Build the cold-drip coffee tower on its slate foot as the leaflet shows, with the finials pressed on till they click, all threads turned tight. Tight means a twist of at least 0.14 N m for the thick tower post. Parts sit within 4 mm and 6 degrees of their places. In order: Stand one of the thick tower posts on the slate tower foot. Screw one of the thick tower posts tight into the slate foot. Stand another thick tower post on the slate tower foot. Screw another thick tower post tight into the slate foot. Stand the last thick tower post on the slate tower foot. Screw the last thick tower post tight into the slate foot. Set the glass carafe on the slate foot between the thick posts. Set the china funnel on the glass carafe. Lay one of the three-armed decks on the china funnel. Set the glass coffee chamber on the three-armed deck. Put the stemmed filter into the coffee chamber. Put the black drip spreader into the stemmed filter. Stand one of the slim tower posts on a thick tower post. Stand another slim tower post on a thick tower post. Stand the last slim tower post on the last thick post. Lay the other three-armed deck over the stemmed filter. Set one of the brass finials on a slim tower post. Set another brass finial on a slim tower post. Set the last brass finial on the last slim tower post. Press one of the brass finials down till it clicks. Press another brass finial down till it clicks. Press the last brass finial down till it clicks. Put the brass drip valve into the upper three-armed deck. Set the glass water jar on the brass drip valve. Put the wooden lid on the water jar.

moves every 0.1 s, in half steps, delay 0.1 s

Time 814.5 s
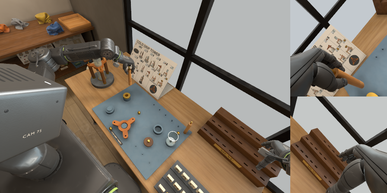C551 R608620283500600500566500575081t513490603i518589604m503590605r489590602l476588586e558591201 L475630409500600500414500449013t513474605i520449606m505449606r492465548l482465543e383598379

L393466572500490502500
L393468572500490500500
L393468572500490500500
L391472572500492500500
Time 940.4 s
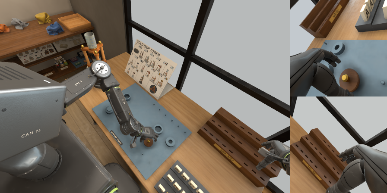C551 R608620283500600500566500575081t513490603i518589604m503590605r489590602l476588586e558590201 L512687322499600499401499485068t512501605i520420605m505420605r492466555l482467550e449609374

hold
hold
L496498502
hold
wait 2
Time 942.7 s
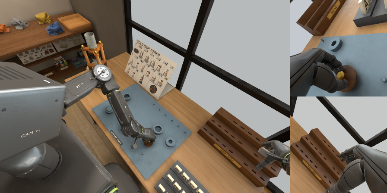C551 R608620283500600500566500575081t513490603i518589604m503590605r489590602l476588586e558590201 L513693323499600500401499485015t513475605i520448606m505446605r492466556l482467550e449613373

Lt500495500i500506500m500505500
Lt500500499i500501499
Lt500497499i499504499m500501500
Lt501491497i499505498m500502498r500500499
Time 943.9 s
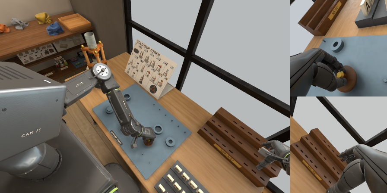C551 R608620283500600500566500575081t513490603i518589604m503590605r489590602l476588586e558590201 L512688324499600500401499484009t512472605i521452606m505449605r492467551l483467546e447608375

Re502498504 L455396561500484500500t502487496r500500498l500500498e430416535
L447398571500484500500e414412533
L441402579500484500500
L439406581500482500500t503488496r500499499l500499499
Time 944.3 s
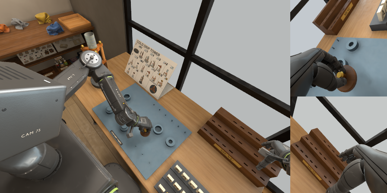C551 R608620283500600500566500575081t513490603i518589604m503590605r489590602l476588586e558590201 L505671334500600500403500475009t512472605i521452606m505449605r492467549l482467544e433593381

L437410583500482502500
L437412585500480502500e380436504
L435414587500480502500e378442494
L435416589500480500500r499499499l500499500
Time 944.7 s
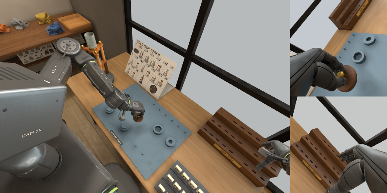C551 R608620283500600500566500575081t513490603i518589604m503590605r489590602l476588586e558590201 L494655349500600500406500465009t513472604i521452606m505449605r492466548l482466543e412583382

L433418591500480500500
L433418591500480502500
L431420591500480502500
L433420593500480502500
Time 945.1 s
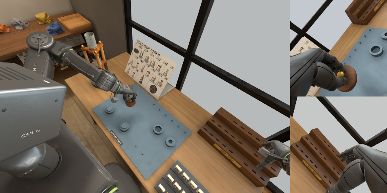C551 R608620283500600500566500575081t513490603i518589604m503590605r489590602l476588586e558590201 L483641364500600500411500454009t513472604i521452606m505450605r491465548l482465543e390580378

L431422593502480500500e410510467
L431424593502480500500
L431426595502480500500
L429428595500480502500
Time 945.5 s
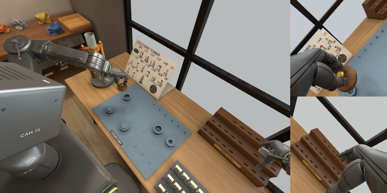C551 R608620283500600500566500575081t513490603i518589604m503590605r489590602l476588586e558590201 L472628380500600500417500444008t514472604i521452606m505449605r491465548l482465543e375582372

L429428597500480502500
L429430597500480502500
L429430597500480502500
L427432599502478502500
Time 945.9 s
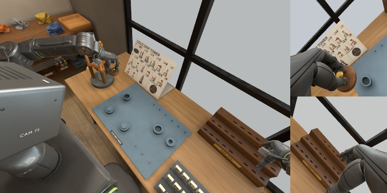C551 R608620283500600500566500575081t513490603i518589604m503590605r489590602l476588586e558590201 L460616397500600500424500434008t514471604i521452605m505449605r491465548l482465543e368586369

L427434599502478500500e488494490
L425436599502478500500
L425438599502478500500
L425440601502478502500
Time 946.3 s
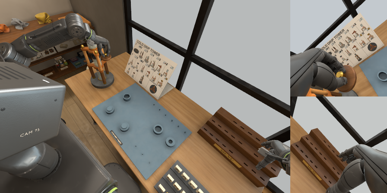C551 R608620283500600500566500575081t513490603i518589604m503590605r489590602l476588586e558590201 L448605414500600500433500426008t514471604i521452605m505449605r491465548l482465543e367585368

L425442603502478502500
L425444603502478502500t500488496m499506497r500499499
L423448603502478500500
L423452603502478500500e534462510
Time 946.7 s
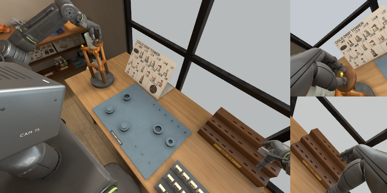C551 R608620284500600500566500575081t513490603i518589604m503590605r489590602l476588586e558590201 L434594435500600500445500417008t513471604i521452605m505450605r491464547l482465543e370581369

L423462603502478502500
L425474597502478502500
L441498577502482502500
L459516553
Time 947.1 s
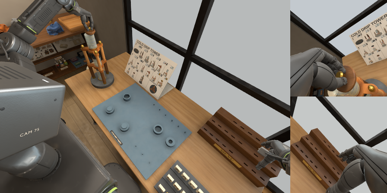C551 R608620284500600500566500575081t513490603i518589604m503590605r489590602l476588586e558590201 L422589451500600499455499411008t513471604i521453605m504450604r491464547l482465543e378576372

L476518526504494502500
hold
hold
hold
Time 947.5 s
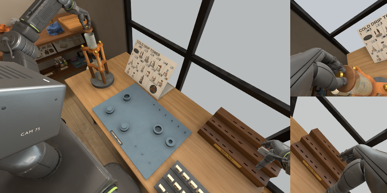C551 R608619284500600500566500575081t513490603i518589604m503590605r489590602l476588586e558590201 L419592455499600500457500410008t513471604i521453605m504450604r491464547l482465543e378576372

hold
hold
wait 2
L500498496
hold
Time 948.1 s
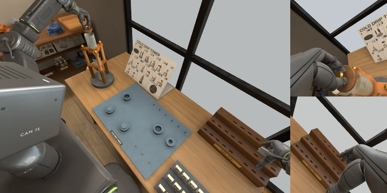C551 R608620284500600500566500575081t513490603i518589604m503590605r489590602l476588586e558590201 L419592455499600501457500410008t513471604i521453605m504450604r491464547l482465543e378576372

Lt499489496i498506498
hold
hold
L500502498
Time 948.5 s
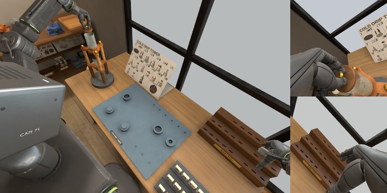C551 R608620284500600500566500575081t513490603i518589604m503590605r489590602l476588586e558590201 L419592455499600501457500410008t512472604i520453605m504450605r491464547l482465543e378576372

L500506496
L500510496500500498500
L500512496
L500512496
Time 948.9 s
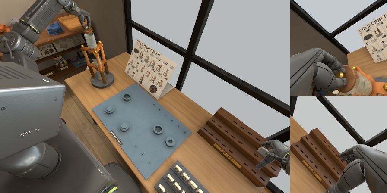C551 R608620284500600500566500575081t513490603i518589604m503590605r489590602l476588586e558590201 L419593455500600501457500410008t512472604i520453605m504450605r491464547l482465543e377577372

L498512496
L498512498
L498512498
L500512498
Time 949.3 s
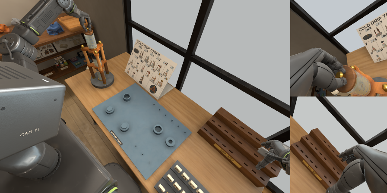C551 R608620284500600500566500575081t513490603i518589604m503590605r489590602l476588586e558590201 L419595455500600501457500410008t512472604i520453605m504450605r491464547l482465543e376579372

L498512498
L498512498
L498510498
hold
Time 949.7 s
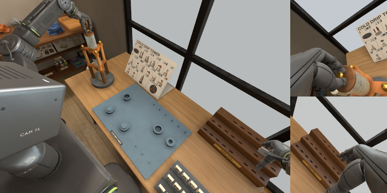C551 R608620284500600500566500575081t513490603i518589604m503590605r489590602l476588586e558590201 L419598455500600501457500410008t512472604i520453605m504450605r491464547l482465543e375580372

L498498498
L500498498
hold
hold
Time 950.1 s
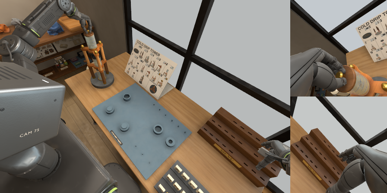C551 R608620284500600500566500575081t513490603i518589604m503590605r489590602l476588586e558590201 L419598455500600500457500410008t512472604i520453605m504450605r491464547l482465543e376580372

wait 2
Lt501490497i499504498m500505498
Lt500496499i500502499m500502499
Lt500501500i500499500m500499500
Li500499500m500499500
Lt500502500i500498500m500498500
L498494496t500502500i500498500m500498500
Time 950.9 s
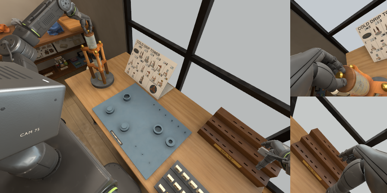C551 R608620284500600500566500575081t513490603i518589604m503590605r489590602l476588586e558590201 L419598455500600500457500410012t512474604i521451605m504447605r491464547l482465543e376580372

L498476496t500505500i500494500m500495500r500500501l500500501
L500454496t501511500i499487500m500490500r500500503
L508438484t501512500i499485500m501488500r500501503l500502504
L516436470m501492500r500502505l500501503
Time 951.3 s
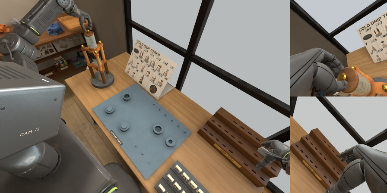C551 R608619284500600500566500575081t513490603i518589604m503590605r489590602l476588586e558590201 L420592454500600500457501410031t512483604i520439605m504438605r491464549l482466545e377577372

L531448446i500495500r500501503l501502503e492476486
L541464425r500500503l501501503e478482480
L549480413r500500502e472486478
L551488409e474486478
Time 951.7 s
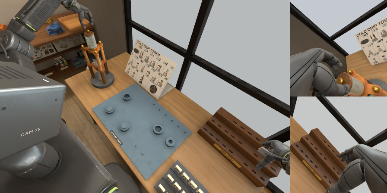C551 R608620283500600500566500575081t513490603i518589604m503590605r489590602l476588586e558590201 L426584443500600501457501410040t513487604i520435605m505435605r492466553l482468549e374574369

L545494421r500500502l500500501e480484480
L535498436e486484484
L521500460r500500501
hold
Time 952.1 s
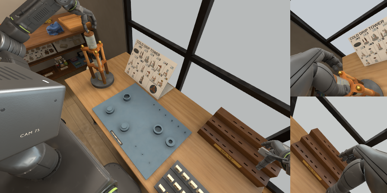C551 R608620283500600500566500575081t513490603i518589604m503590605r489590602l476588586e558590201 L433584432500600501457501410040t513487604i520435605m505435605r492466555l482468550e371572366

hold
hold
hold
hold
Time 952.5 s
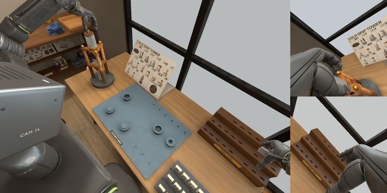C551 R608620284500600500566500575081t513490603i518589604m503590605r489590602l476588586e558590201 L433584431500600501457500410040t513487604i520435605m505435605r492466555l482468550e371572366

hold
hold
hold
hold
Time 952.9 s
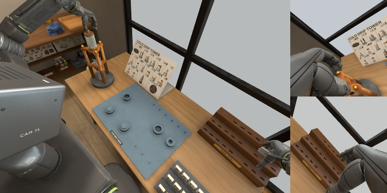C551 R608620283500600500566500575081t513490603i518589604m503590605r489590602l476588586e558590201 L434584431500600501457500410040t513487604i520435605m505435605r492466555l482468550e371572366

hold
hold
hold
hold
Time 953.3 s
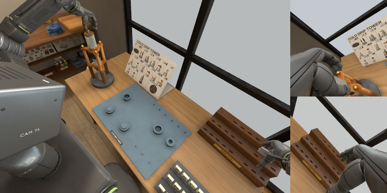C551 R608620283500600500566500575081t513490603i518589604m503590605r489590602l476588586e558590201 L434584431500600501457500410040t513487604i520435605m505435605r492466555l482468550e371572366

done
